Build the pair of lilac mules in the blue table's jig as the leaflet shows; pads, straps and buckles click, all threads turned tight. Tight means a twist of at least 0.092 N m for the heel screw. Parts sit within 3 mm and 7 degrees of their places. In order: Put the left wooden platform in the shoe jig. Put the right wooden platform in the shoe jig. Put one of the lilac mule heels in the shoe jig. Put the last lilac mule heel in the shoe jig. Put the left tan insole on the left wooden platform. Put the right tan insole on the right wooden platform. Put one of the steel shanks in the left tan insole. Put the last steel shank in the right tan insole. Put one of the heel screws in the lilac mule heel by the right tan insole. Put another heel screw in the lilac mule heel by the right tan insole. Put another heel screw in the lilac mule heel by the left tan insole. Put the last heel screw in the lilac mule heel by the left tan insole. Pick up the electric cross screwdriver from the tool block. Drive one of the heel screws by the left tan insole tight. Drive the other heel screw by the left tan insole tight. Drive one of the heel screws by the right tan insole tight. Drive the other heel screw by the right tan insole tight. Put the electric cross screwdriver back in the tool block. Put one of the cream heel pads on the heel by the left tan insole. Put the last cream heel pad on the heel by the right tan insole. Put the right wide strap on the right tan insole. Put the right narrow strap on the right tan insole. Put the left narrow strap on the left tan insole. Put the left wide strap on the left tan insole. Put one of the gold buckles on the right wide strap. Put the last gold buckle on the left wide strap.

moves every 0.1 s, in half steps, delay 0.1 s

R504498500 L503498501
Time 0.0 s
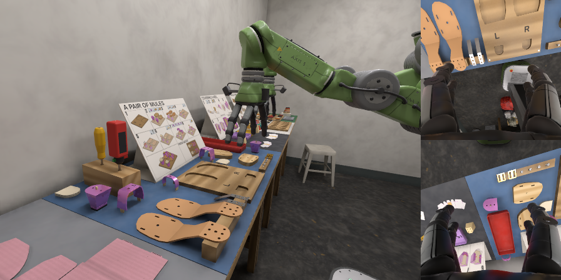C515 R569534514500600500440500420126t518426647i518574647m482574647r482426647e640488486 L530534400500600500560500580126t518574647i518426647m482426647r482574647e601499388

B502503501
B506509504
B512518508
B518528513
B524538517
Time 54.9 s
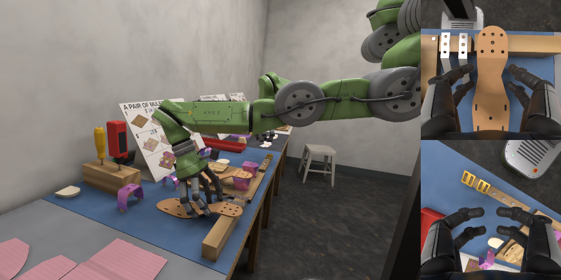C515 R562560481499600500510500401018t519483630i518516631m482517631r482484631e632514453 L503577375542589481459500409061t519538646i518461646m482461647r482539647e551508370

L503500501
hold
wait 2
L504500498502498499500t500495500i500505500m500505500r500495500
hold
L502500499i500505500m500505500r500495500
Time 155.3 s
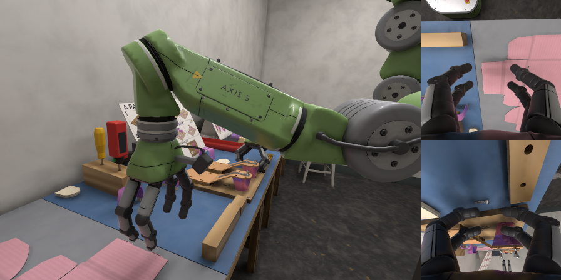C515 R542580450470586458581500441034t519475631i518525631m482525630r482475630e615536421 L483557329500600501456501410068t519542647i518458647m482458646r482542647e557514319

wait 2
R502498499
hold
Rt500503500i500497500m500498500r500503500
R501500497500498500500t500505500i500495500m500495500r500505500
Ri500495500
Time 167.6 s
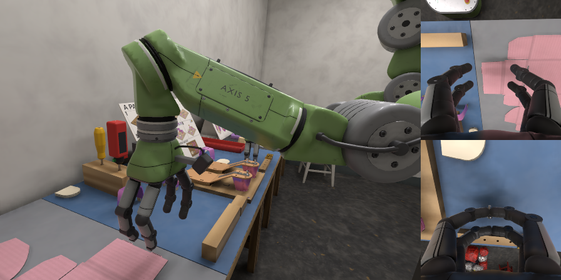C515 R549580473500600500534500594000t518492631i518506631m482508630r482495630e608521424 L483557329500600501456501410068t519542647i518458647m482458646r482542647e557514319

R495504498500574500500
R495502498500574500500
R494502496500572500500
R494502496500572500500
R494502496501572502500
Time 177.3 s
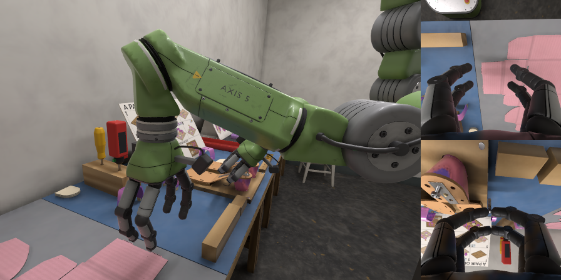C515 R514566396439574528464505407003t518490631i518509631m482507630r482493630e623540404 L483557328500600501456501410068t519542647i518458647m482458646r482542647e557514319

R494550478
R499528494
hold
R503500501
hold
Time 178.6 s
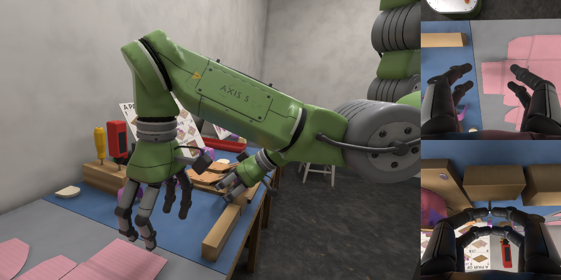C515 R514575391436571528460500408003t518490631i518509631m482507630r482493630e624541404 L483557328500600501456501410068t519542647i518458647m482458646r482542647e557514319

R511494495
R513494494
R513494494
R514498496
R514500496
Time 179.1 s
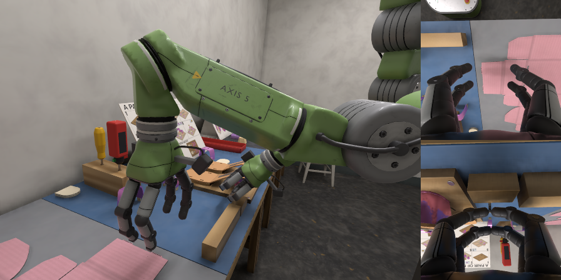C515 R517574390435571528460500408003t518490631i518509631m482507630r482493630e626541404 L483557328500600501456501410068t519542647i518458647m482458646r482542647e557514319

R514500496
R514498496
R514500496
hold
R504500500t500502499m500498499r500502499
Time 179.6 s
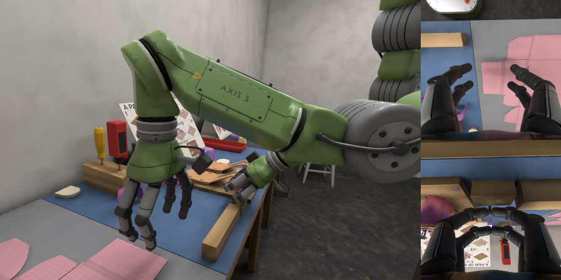C515 R519574388435571528460500408000t518491630i518507630m482507630r482493630e628541405 L483557328500600501456501410068t519542647i518458647m482458646r482542647e557514319

R500492500
R498486501m500497499
Rr500503499
R501496502i500498500
hold
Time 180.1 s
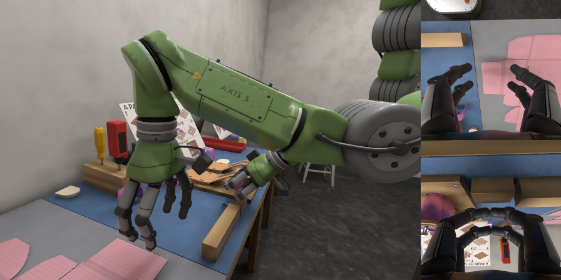C515 R519572388435571528460500408000t518492630i518506629m482506630r482493630e628541405 L483557328500600501456501410068t519542647i518458647m482458646r482542647e557514319

R498500501497500493500i500499500m500498499r500502499
R487504506489498472500t500499500i500502500m500501500r500499500
R476508509483496453500t500495500i500507500m500506500r500494500
R469508510478494444500t500493501i500509501m500508501r500492501
R469510510477494440500
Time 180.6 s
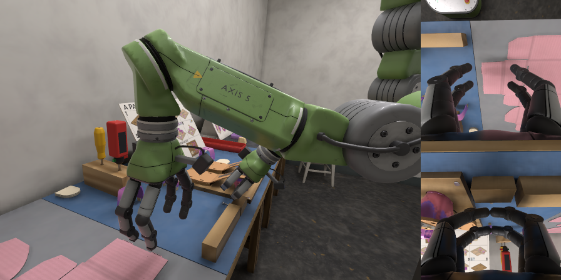C515 R517574389449583523461501408001t518490630i518508630m482508630r482492630e619540402 L483557328500600501456501410068t519542647i518458647m482458646r482542647e557514319

R471510509476494438500
R474512510476494443500m500502500r500498500
R480514509482496456500
R490516507486498471500
R497510504
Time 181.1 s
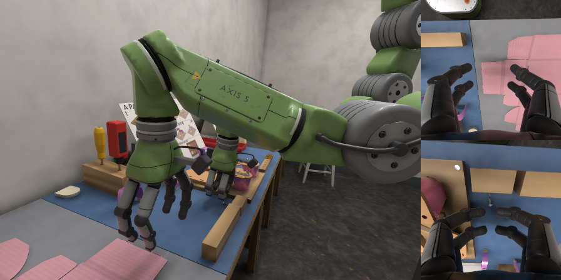C515 R511578391494600503466501406014t518485631i518515631m482515631r482485631e590530400 L483557328500600501456501410068t519542647i518458647m482458646r482542647e557514319

hold
R503498501500500500500
hold
hold
R503500501
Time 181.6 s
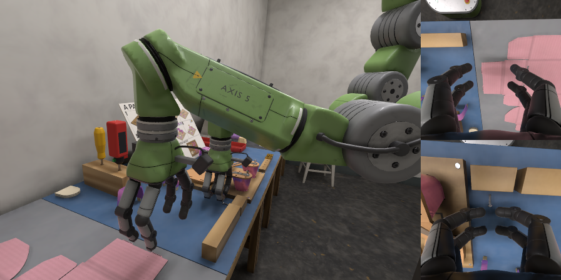C515 R510579391500600500467500406014t518485631i518515631m482515631r482485631e586528401 L483557328500600501456501410068t519542647i518458647m482458646r482542647e557514319

hold
hold
hold
hold
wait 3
R503514501
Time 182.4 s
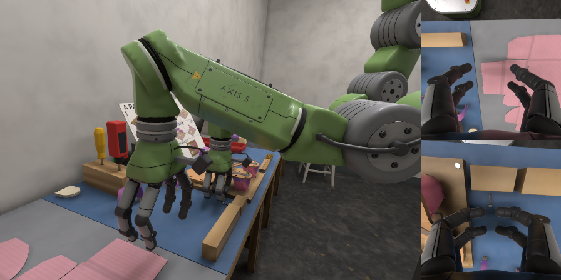C515 R510579391500600500467500406014t518485631i518515631m482515631r482485631e586528400 L483557328500600501456501410068t519542647i518458647m482458646r482542647e557514319

R503530501
R503532501
R503522501501502502500
R503510501
hold
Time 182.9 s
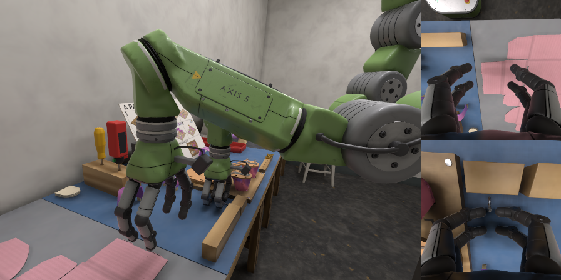C515 R510585391500600500466500406014t518485630i518515631m482515631r482485631e587529400 L483557328500600501456501410068t519542647i518458647m482458646r482542647e557514319

hold
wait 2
R503504501t500505501i500495500m500495500r500505500
R503504501498498501500
Rt500505500i500495500m500495500r500505500
Rt500499500i500499500m500495500r500505500
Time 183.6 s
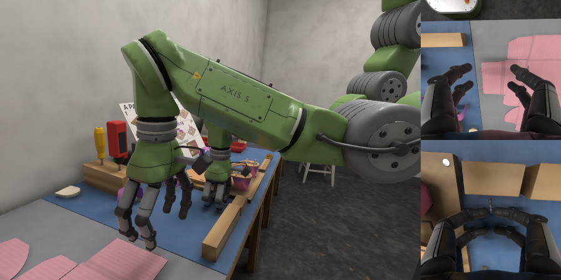C515 R510586391500600500466500406006t518490631i518512631m482511631r482489631e587529400 L483557328500600501456501410068t519542647i518458647m482458646r482542647e557514319

R504502503m500495500r500505500
Rm500495500r500505500
Rt500502499i500497499m500499499r500501499
Ri500496498m500499498r500501498
Rt500503499i500495498m500498498r500502498
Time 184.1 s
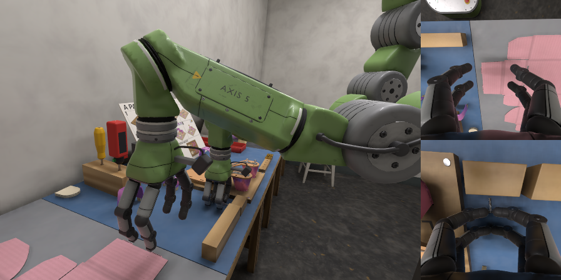C515 R510586391500600500467500406006t518489630i518511631m482507631r482493631e587529401 L483557328500600501456501410068t519542647i518458647m482458646r482542647e557514319

Ri500496499
hold
R503498501
R503496501
R501490502
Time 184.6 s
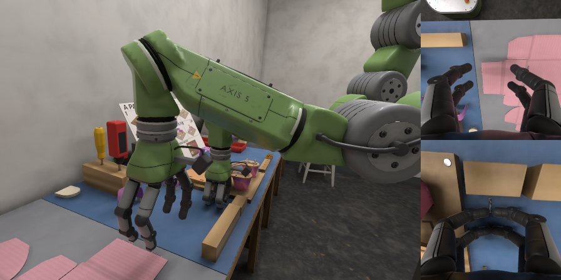C515 R510586391500600500467500406004t518490630i518510631m482507630r482493630e587529401 L483557328500600501456501410068t519542647i518458647m482458646r482542647e557514319

R501484502
R503480501
R503478501
R503476501500500500500
R502474499
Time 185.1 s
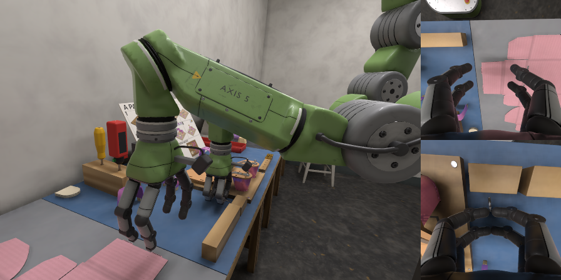C515 R510582391500600500467500406003t518490630i518510631m482507630r482493630e587529401 L483557328500600501456501410068t519542647i518458647m482458646r482542647e557514319

R502474499
R501478502
R503484501
R503488501
hold
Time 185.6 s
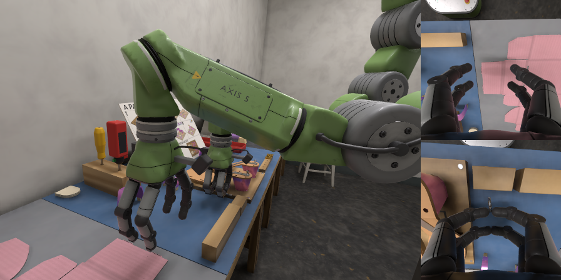C515 R510577391500600500466500406003t518490630i518510631m482507630r482493630e586527401 L483557328500600501456501410068t519542647i518458647m482458646r482542647e557514319

hold
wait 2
R503498501502500504500
R504498500504502509500
R506496499508502516500
R506494499509502524500
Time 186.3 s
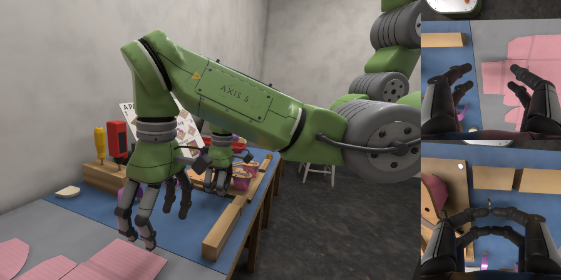C515 R510576391497600501466500406003t518490630i518510631m482507630r482493630e588528400 L483557328500600501456501410068t519542647i518458647m482458646r482542647e557514319

R508494498513502533500
R510494498516504539500
R512492497518504543500
R510492498518504544500
R510492498518504543500
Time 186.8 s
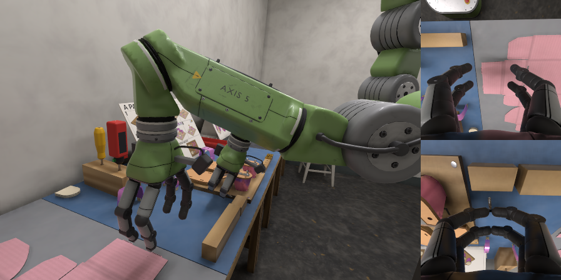C515 R511575391469594513463501407003t518490630i518510631m482507630r482493630e603536400 L483557328500600501456501410068t519542647i518458647m482458646r482542647e557514319

R512494497515504542500
R510494498513504538500
R510496498513504532500
R508496498508502523500
R506498499505500515500
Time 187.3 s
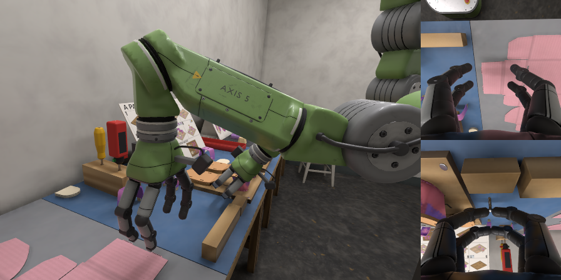C515 R512573391440576527460500408003t518490630i518510631m482507630r482493630e620541402 L483557328500600501456501410068t519542647i518458647m482458646r482542647e557514319

R506500499503500507500
R506500499
R508500498
R508498498
R508498498
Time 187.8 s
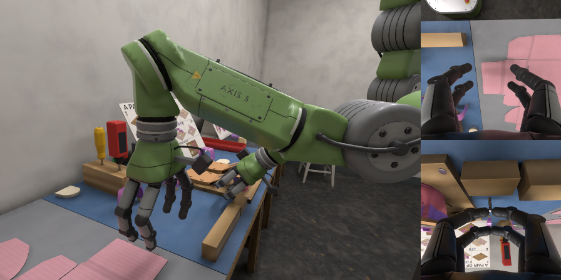C515 R513572390436571529459500409003t518490630i518510631m482507630r482493630e623541403 L483557328500600501456501410068t519542647i518458647m482458646r482542647e557514319

R507496497
R507496497
R506496499
R506496499
R506496499
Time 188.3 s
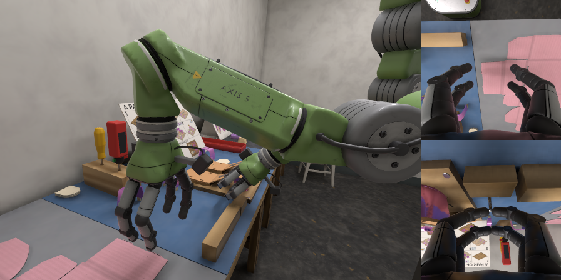C515 R515572390436571529460500409003t518490630i518510631m482507630r482493630e624541403 L483557328500600501456501410068t519542647i518458647m482458646r482542647e557514319

R508496498
R508496498
R510496498
R510494498
R510496498
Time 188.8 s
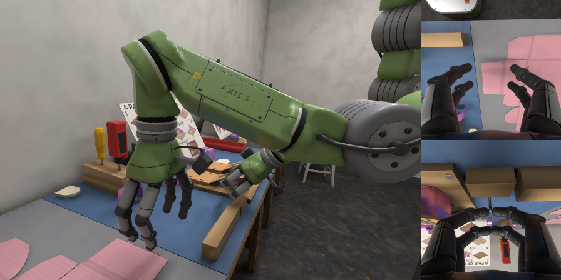C515 R516571389436571529459500409004t518490631i518510631m482507630r482493630e625541404 L483557328500600501456501410068t519542647i518458647m482458646r482542647e557514319

R507496497
R505498497
hold
hold
hold
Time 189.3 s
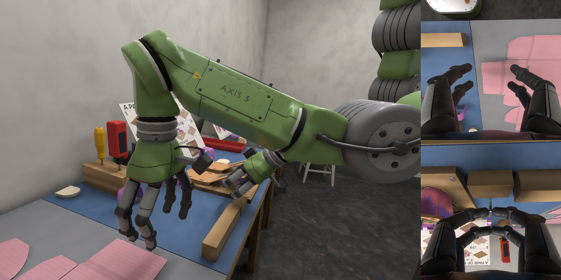C515 R517571388436571529460500409003t518490631i518510631m482507630r482493630e626541404 L483557328500600501456501410068t519542647i518458647m482458646r482542647e557514319

R503498501
hold
R506498499
R506498499499500503500
R506498499
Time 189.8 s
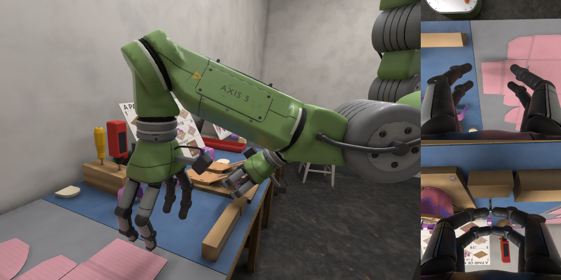C515 R518571388436571529459500409003t518490631i518510631m482507630r482493630e626541404 L483557328500600501456501410068t519542647i518458647m482458646r482542647e557514319

R504500500
hold
R503502501
hold
R504502500
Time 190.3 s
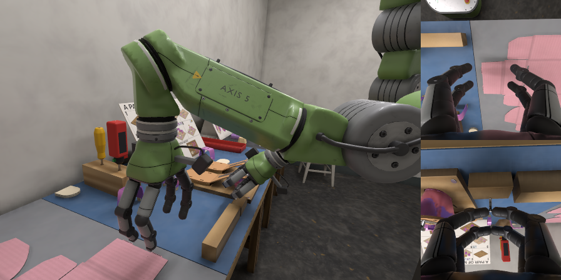C515 R518571388435570528459499409003t518490631i518510631m482507630r482493630e627541404 L483557328500600501456501410068t519542647i518458647m482458646r482542647e557514319

hold
R502502499
hold
hold
R503498501
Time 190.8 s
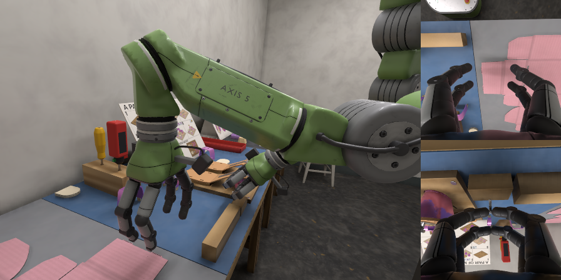C515 R518571388435570528459500409003t518490631i518510631m482507630r482493630e627541404 L483557328500600501456501410068t519542647i518458647m482458646r482542647e557514319

hold
hold
hold
R501496502501500497500
R497494504
